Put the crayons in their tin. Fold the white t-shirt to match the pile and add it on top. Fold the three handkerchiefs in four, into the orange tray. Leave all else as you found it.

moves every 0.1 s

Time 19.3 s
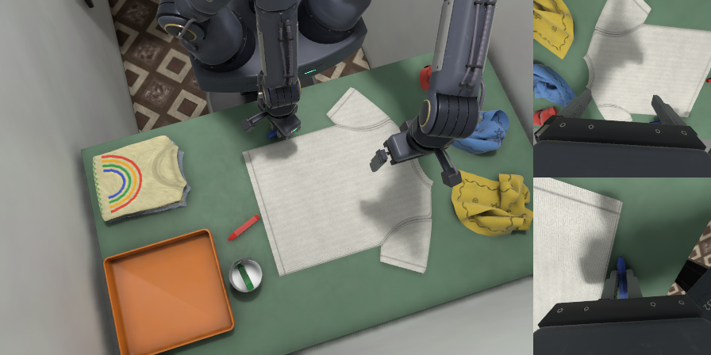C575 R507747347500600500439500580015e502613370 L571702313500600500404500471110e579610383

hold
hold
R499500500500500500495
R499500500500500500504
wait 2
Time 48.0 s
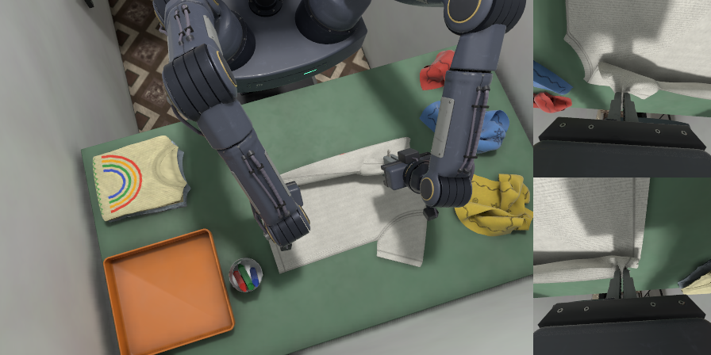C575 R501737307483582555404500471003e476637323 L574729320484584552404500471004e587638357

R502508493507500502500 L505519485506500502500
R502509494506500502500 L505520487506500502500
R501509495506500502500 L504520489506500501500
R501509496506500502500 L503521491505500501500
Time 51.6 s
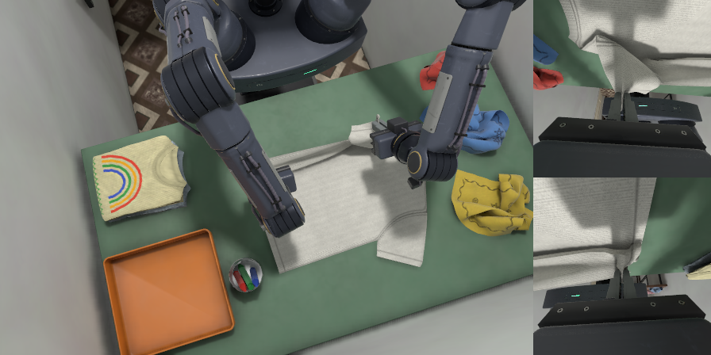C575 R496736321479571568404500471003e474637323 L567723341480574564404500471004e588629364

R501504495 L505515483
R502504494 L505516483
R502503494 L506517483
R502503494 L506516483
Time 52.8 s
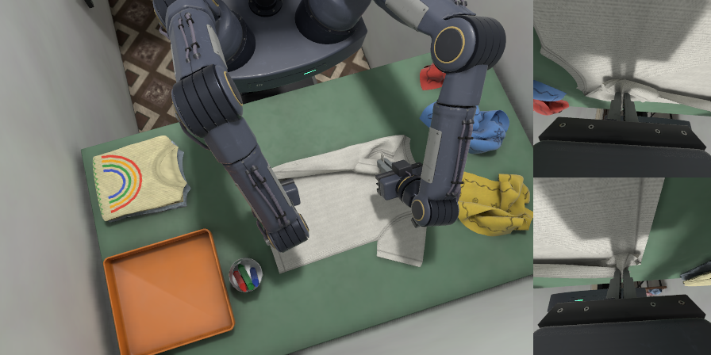C575 R499740314479571568404500471003e477643320 L573740323480574564404500471004e587651350

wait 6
R500499500500500500526 L500498501500500500526
L500498500
R500499500 L500499499
R500499499 L500499498
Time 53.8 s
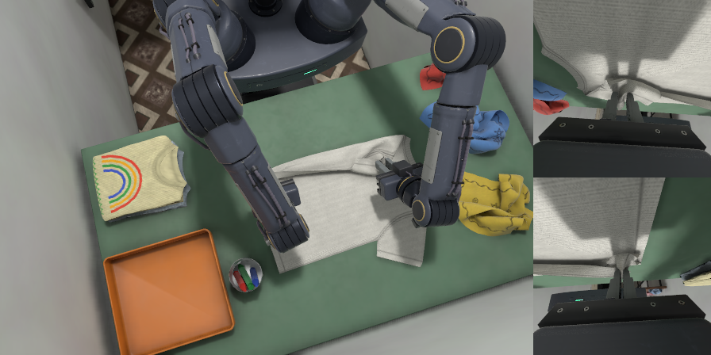C575 R499740314479571568404500471003e477643320 L573739322480574564404500471022e586651350

R500499498 L501499498
R500499498 L501499497
R500497497 L501497497
R501496496 L501496496
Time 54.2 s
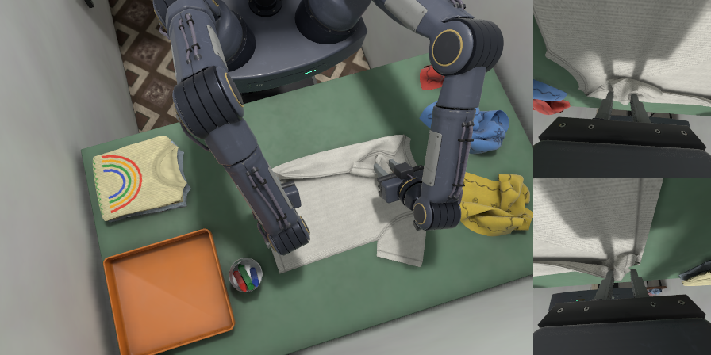C575 R499739312479571568404500471029e477644319 L573739321480574564404500471030e586652349

R502495495499500500500 L501494495
R502493494498500500500 L501492494498500499500
R502490491496500499500 L502490492496500499500
R504489488493500498500 L503487490494500498500
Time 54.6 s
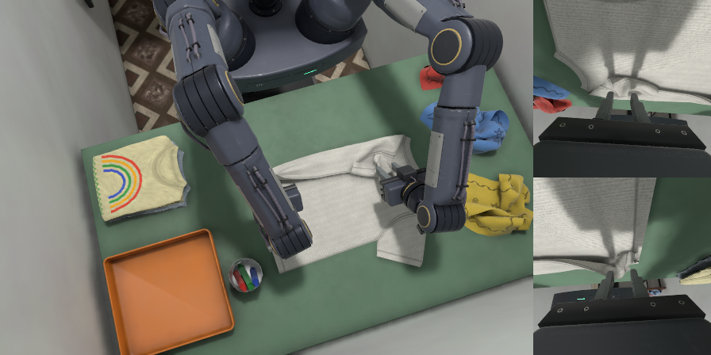C575 R500736309480573566404500471029e477643320 L574736318481576562404500471030e585651349

R505487484489500497500 L504485487490500497500
R506486481486500496500 L504484486488500496500
R506485480485500495500 L504482485487500496500
R506486480485500495500 L504482485487500496500
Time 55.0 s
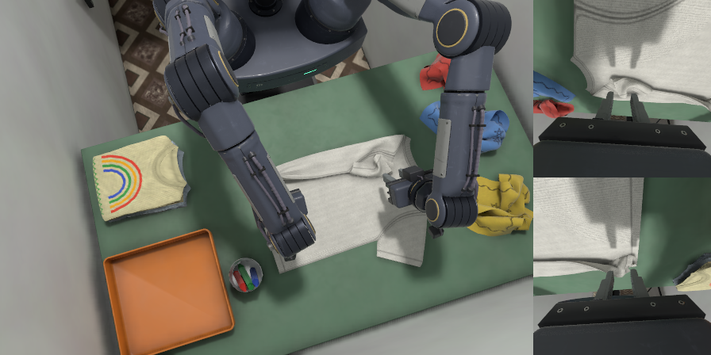C575 R503731301485585550404500471029e475635324 L576729311485586548404500471030e585643353

R505487482487500496500 L504484486488500497500
R504489484489500497500 L503487488490500497500
R503492489491500498500 L502490492493500498500
R502494494494500498500 L501493495495500498500
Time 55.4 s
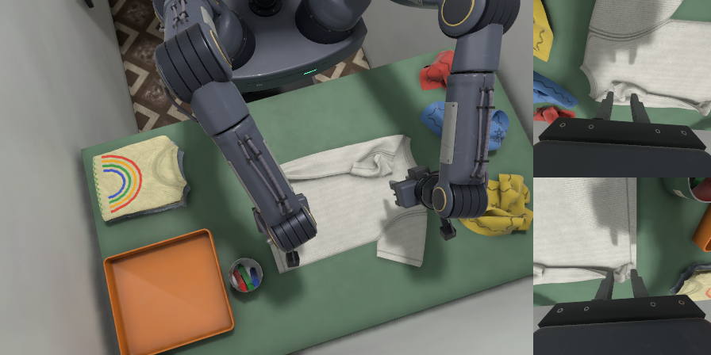C575 R505726294489593535404500471029e474629328 L578723306489593535404500471030e585636357

R501497498
hold
hold
L500499501
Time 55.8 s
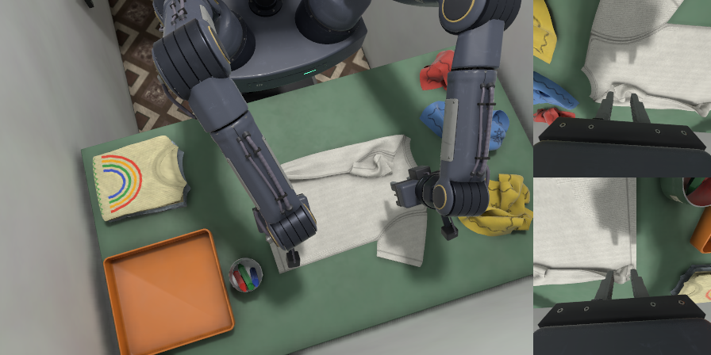C575 R505725293490594533404500471029e473628329 L578723305490594533404501471030e584635357

R499499501499500500490 L500499502499500500515
R498500504497500500500 L498500505497500500500
R496501510495500499500 L495502509494500499500
R494503516492500497500 L491504516490500497500
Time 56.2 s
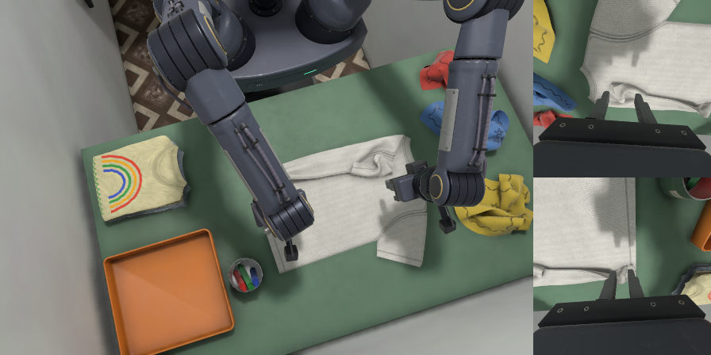C575 R504726295491596528404500471019e472626331 L577724307492596527404500471045e585632360

R492504521488500496500 L488505522486500496500
R491504524486500496500 L486505524484500495500
R492505525486500496500 L486505523484500495500
R491505525486500496500 L487506523484500495500
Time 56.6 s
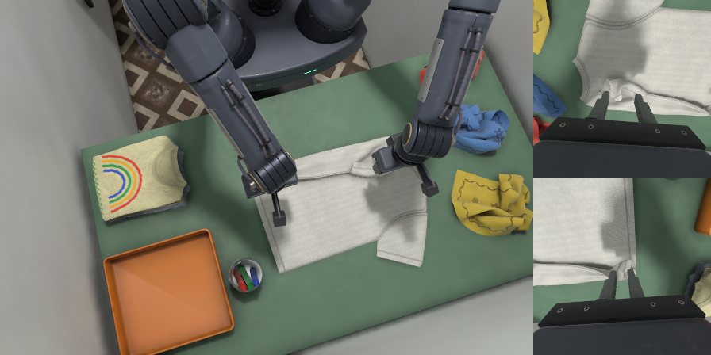C575 R500729306497600507404500471019e466615341 L571726318499600503404500471045e583619373

R491505524487500496500 L488507524484500495500
R491505523487500496500 L487507524484500496500
R491506523486500496500 L487507523484500496500
R493509522488500497500 L489510520486500496500
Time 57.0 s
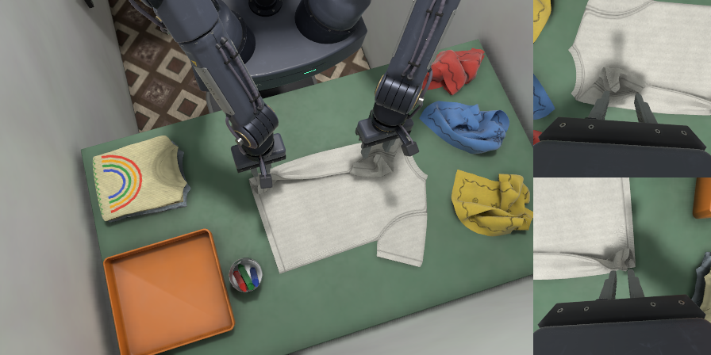C575 R497731315503599489404500471019e465607352 L566730326506598482404500471045e576609383

R494513520490500497500 L491513517489500497500
R495517516492500498500 L493517514492500498500
R496518513494500498500 L495518511494500499500
R498517507 L498517505496500499500
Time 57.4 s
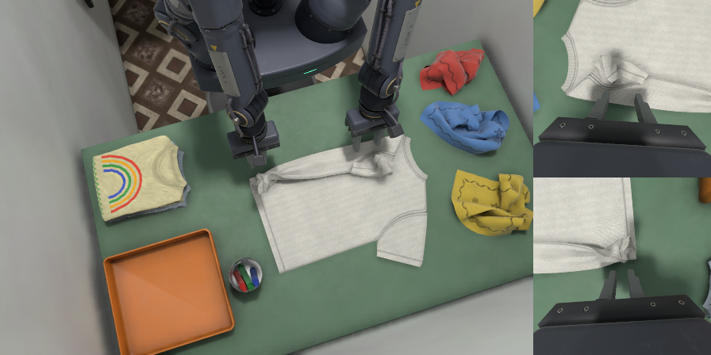C575 R494739322507597476404500471019e478607357 L563738333509594468404499471045e555608379

R499515501498500500500 L501515499
R501511496 L503511493
R503506493 L503508491
R503503492 L503504490
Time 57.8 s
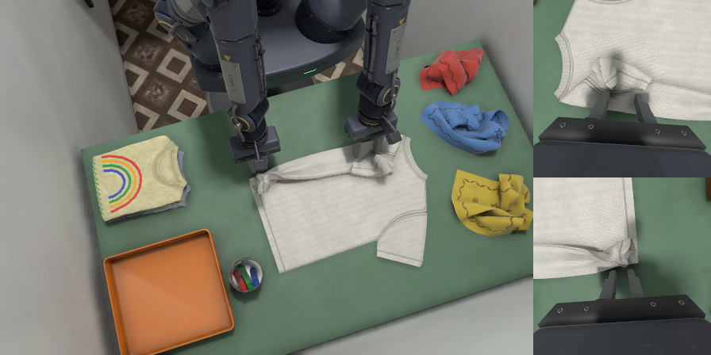C575 R495743320507597475404499471019e485611355 L564743330509594468404500471045e546613372

R502501491 L503502489
R503500491 L504502489
R503500491501500500500 L503502488502500500500
R502501491503500501500 L503502488504500501500e558505497
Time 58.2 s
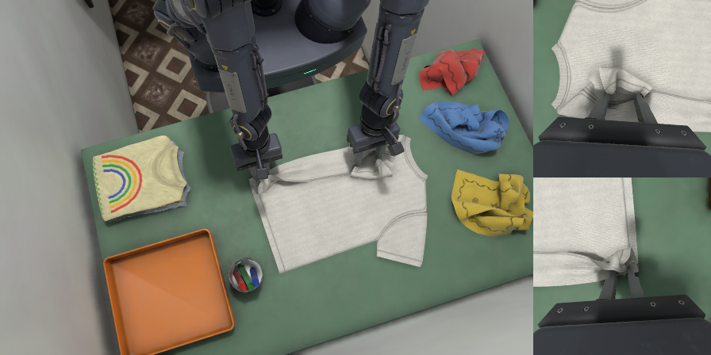C575 R496744315507597476404499471019e483612351 L565744324509595470404500471045e554615369

R503501491504500501500 L505500487506500502500e568510499
R503500492505500501500 L506500487507500502500e556514499
R502500492506500501500 L503500489508500503500
R502500491506500502500 L502501489508500503500
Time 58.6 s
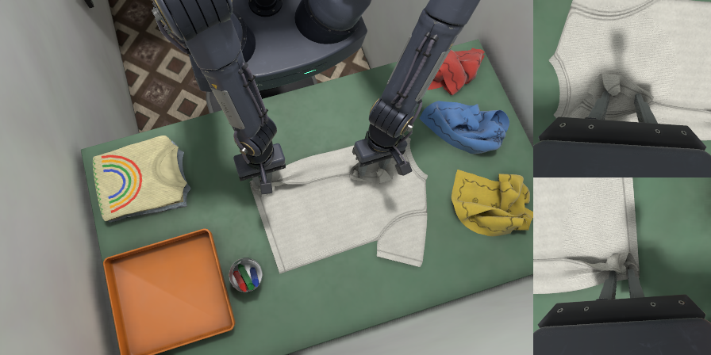C575 R498745311504599484404500471019e475614344 L567744318506598481404500471045e579620369

R503500491505500502500 L503501488508500503500
R503501491505500501500e485509484 L504501488508500503500
R502501491505500501500 L503501488507500503500
R502500490506500502500 L503501487507500502500
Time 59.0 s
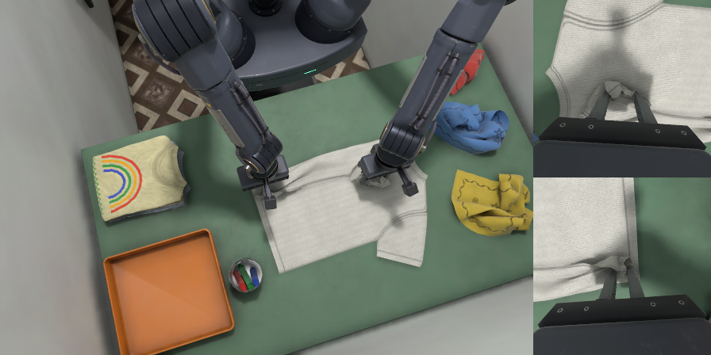C575 R499745308502600491404499471019e469618338 L569745314502600491404499471045e587627366

R503500490506500502500 L505501487506500501500
R503500490505500501500 L505500486505500501500
R503500490505500501500 L505500486505500502500
R502500489505500501500 L505500486505500502500
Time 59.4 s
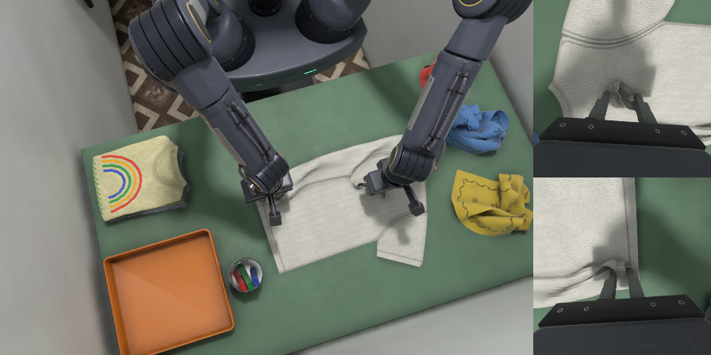C575 R500745302499600501404500471019e467622333 L572745306499600501404499470045e590633362

R503500489505500501500 L505500487505500501500
R503500489505500502500 L504500486505500501500
R503500490505500502500 L505500486505500501500
R502500490505500501500 L505500487505500502500
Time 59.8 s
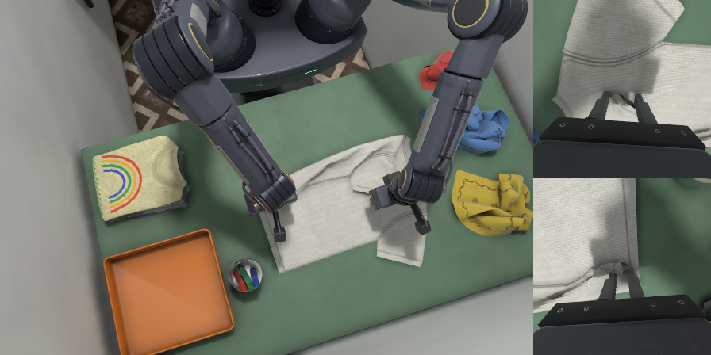C575 R502745297497600509404500471019e467627329 L574745300497600509404500471045e590640357

R503500489505500501500 L505499487504500502500
R503498489504500501500 L505498487504500501500
R503494489502500501500 L504495487
R503486489498500500500 L503486489498500499500
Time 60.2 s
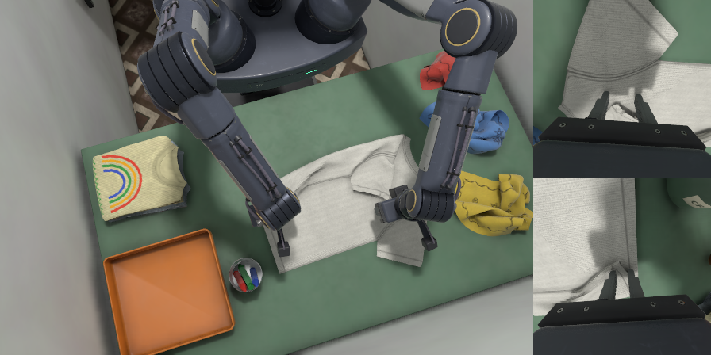C575 R503744292495599514404500471019e468631325 L576745295495599514404500471045e589646353

R504478488495500498500 L503477490495500498500
R503473488492500498500 L503472491492500498500
R503473488491500498500 L502473492491500498500
R503478491493500498500 L502478495493500498500
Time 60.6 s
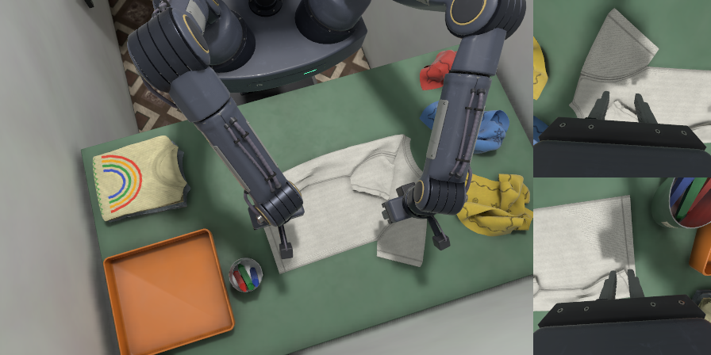C575 R505733286499600502404500471019e466625330 L577733290498600502404499471045e589639357

R502486495496500498500 L501486497496500498500
R500493497498500499500 L501493498
hold
hold
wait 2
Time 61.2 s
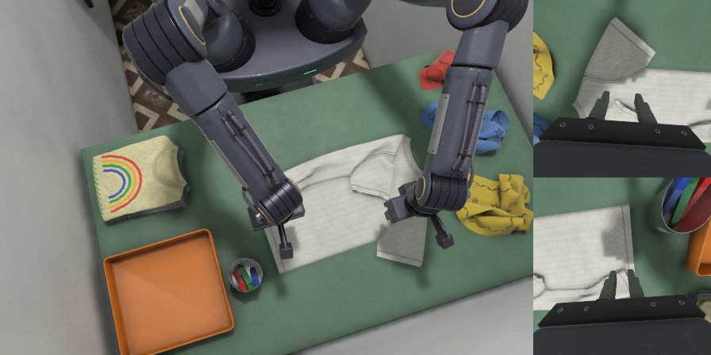C575 R505730285500600500404500471019e465623332 L578730289500600500404500471045e588636359

R502500497500500500516 L501500497499500500493
R504501491 L504501492498500500500
R506502482 L507502484496500499500
R509503475 L510503478495500498500e501515491
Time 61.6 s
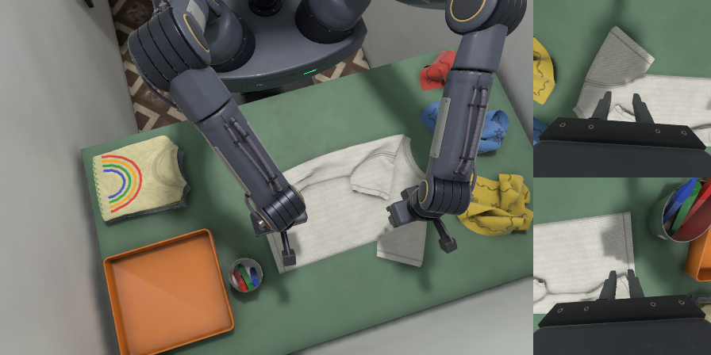C575 R507731280500600500404500471021e467626330 L579731285500600497404499471038e588638357

R512504469 L512504473494500498500
R513505467 L514505471493500498500
R512506468 L514505471493500498500
R511507471 L512507473494500498500
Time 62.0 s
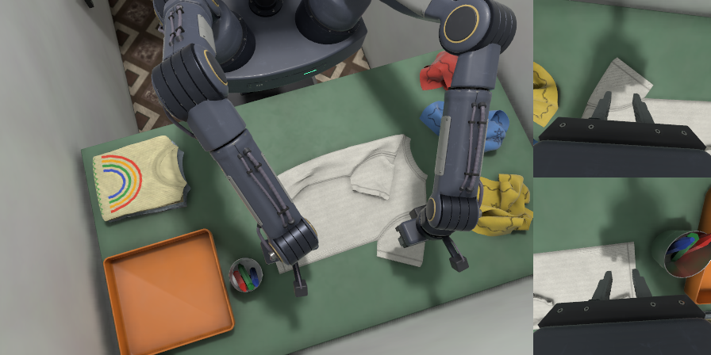C575 R512733266500600500404500471035e472637322 L585733272503599488404499471038e588646353

R509511477 L510511478495500498500
R505514485 L506513485
R503514491 L504514490
R502514495 L502515494499500500500
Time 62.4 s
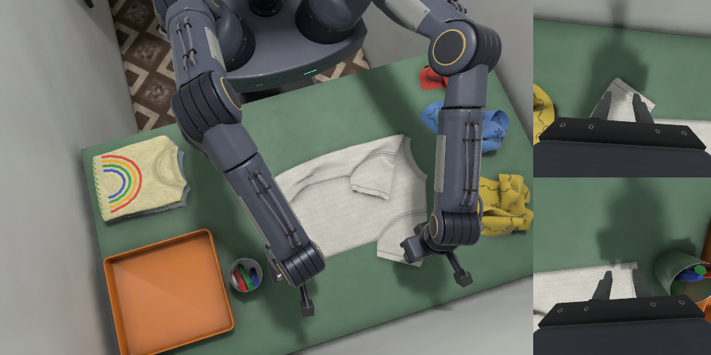C575 R515739258500600500404500471035e477647318 L589739264505599484404500471038e586655348

R501511498 L501511497
R500506499 L500506499
R499502500
hold
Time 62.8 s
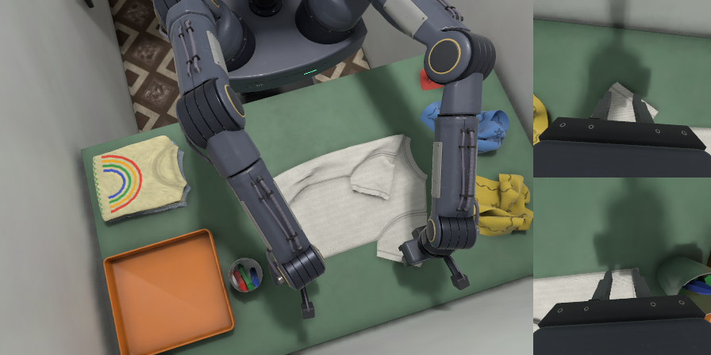C575 R516743257500600500404500471035e477649317 L589743263505598483404500471038e586658347

hold
hold
R500501501 L500501500
R500502501 L500502500
R499505501 L499504501
